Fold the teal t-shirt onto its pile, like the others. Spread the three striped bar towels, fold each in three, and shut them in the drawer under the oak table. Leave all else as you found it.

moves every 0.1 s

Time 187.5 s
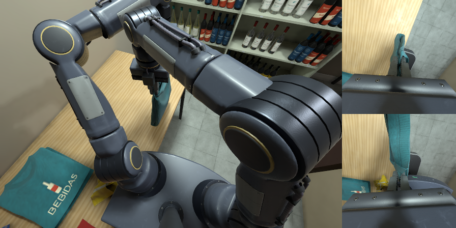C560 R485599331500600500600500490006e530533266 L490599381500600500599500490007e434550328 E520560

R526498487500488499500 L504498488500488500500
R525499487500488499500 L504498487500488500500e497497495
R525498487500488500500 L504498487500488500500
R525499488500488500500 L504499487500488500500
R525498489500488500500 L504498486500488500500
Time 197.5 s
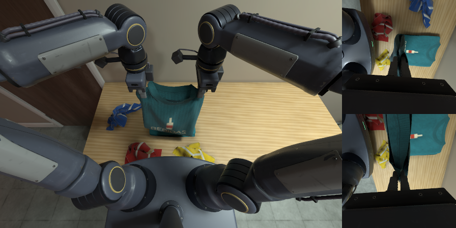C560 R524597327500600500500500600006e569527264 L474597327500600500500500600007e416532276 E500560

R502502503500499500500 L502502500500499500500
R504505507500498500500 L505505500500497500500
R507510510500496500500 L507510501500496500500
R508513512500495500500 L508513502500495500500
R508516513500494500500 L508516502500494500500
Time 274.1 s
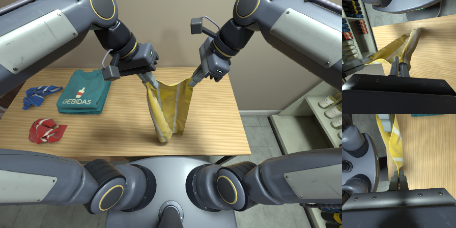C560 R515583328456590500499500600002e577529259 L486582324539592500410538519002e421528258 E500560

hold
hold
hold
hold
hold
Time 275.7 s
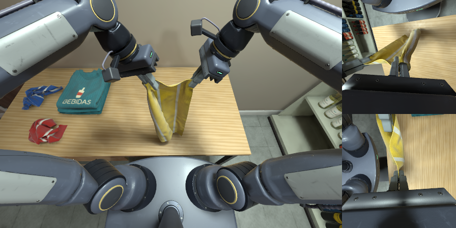C560 R515584327456590500499500600002e577529259 L486583322539592500410538519002e420529257 E500560

R500513482 L500515482499498500500
R500517483 L500518482499497500500
R500522492 L500522491499498500500
R501524503 L500524502499498500500
R501524516500500499500 L500525516
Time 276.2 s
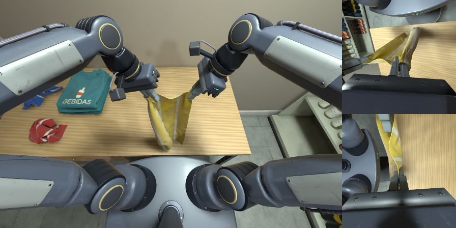C560 R515594324456590500499500600002e578529256 L486594319539592500409538515002e419529255 E500560

R501526525 L499526525
R500525528500501499500 L499525529
R500525528500501499500 L499525529501500501500
R501524526501501499500 L499524526
R501525525502500499500 L499525525502500500500
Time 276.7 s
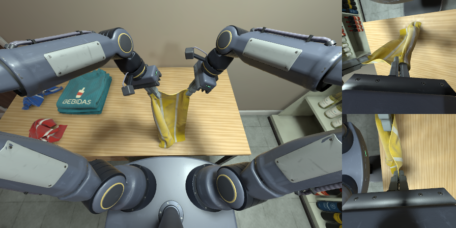C560 R515608338458591500499500600002e575529271 L486607333538593500408537515002e426528268 E500560

R500524524502500499500 L499524523
R500524524 L499524523502499500500
R501524524502501499500 L499524524
R501525524 L500524524e505507530
R500524524e491508527 L500524524501500501500e500510532
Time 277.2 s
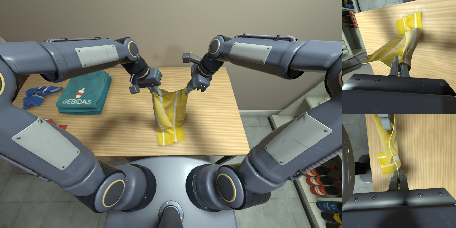C560 R515621351459591502500498600002e572532286 L485620346538593502408537515002e430530281 E500560

R500524524501500499500 L499524524502500501500e498512530
R500523523502501499500 L499524523502500500500e499513530
R500524524 L499524524e499515530
R500524524502501500500 L500524524502500500500e499516529
R500525524502500499500 L500525524e499517529
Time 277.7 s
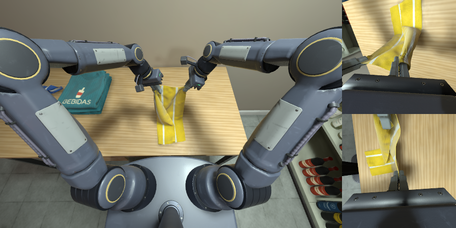C560 R515634363460592504500496600002e568538299 L485633359537593505408536516002e430537297 E500560

R501524524 L499524523502499500500e500517528
R501524524502500499500 L499524524e500519528
R501525524 L499525524502499501500e500521527
R500525524502501499500 L500525524502500501500e500522526
R501525523503501499500 L499525523503500500500e497524525
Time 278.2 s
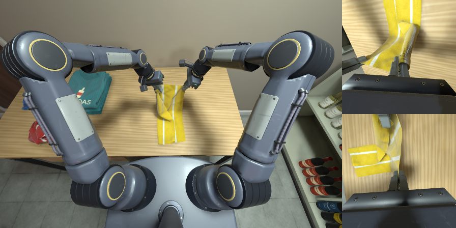C560 R516647376462592507500493600002e565547312 L485646372536593507408534516002e430546310 E500560

R500525524 L499525524503500500500e493527525
R500525523503501500500 L499525523503499500500e491529524
R500525524503501500500 L500525524e492532524
R501524523503501499500 L500524523502500500500e492532522
R501525523503501499500 L500525523503500501500e492534521
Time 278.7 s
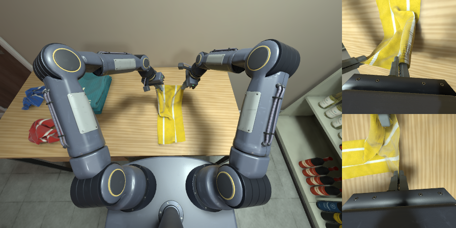C560 R516660389463592511501489599002e562558323 L485660384536593511407534517002e426561322 E500560

R500525524 L499525523503499500500e493535519
R500525524502500499500 L499525524503499500500e495537518
R500524524503500499500 L499525525e500535517
R501524524503501499500 L500524524503500500500e506531516
R501524524503501500500 L500524524503499501500e509529514
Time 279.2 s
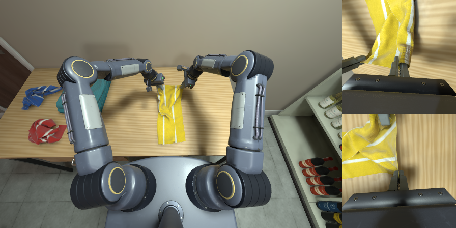C560 R516674402464592514502485599002e559572332 L484673397535592515407533518002e425578331 E500560

R501524525503501500500 L500523524503499501500e509530513
R500522525503501499500 L500523525e512532513
R500522525 L499522526502500500500
R500520524502501499500 L499520524502500500500
R501517522 L500516521503500500500
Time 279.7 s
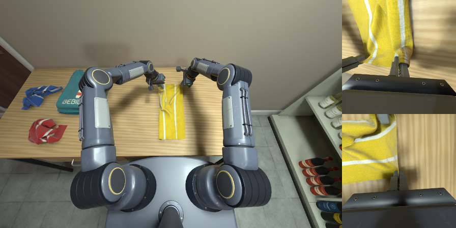C560 R516685415466592518503482598002e554590338 L484684410534592518407531518002e431594337 E500560

R501512517502500500500 L501512516e509527506
R501509512 L500509512e507523504
R500504506 L499505506e504517503
Le502507501
L500499499
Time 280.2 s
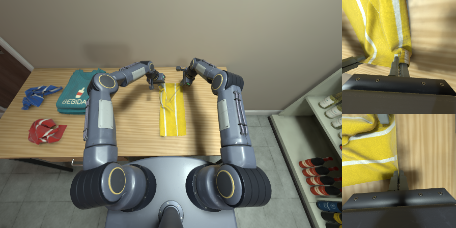C560 R516689419465592519502481598002e552599339 L484688415534592519407531518002e433602338 E500560

R500499498
hold
hold
hold
L500498499
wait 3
L500498498500500501510
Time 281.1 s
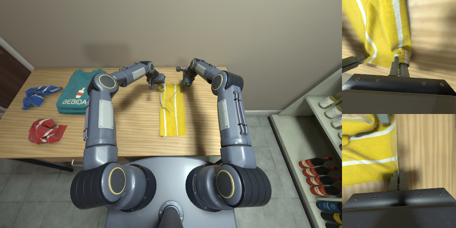C560 R516689419465592519502481598002e552599340 L484688415534592519407531518002e433602338 E500560

L500497498500500501516
L500497499
L499497499
hold
L499497498
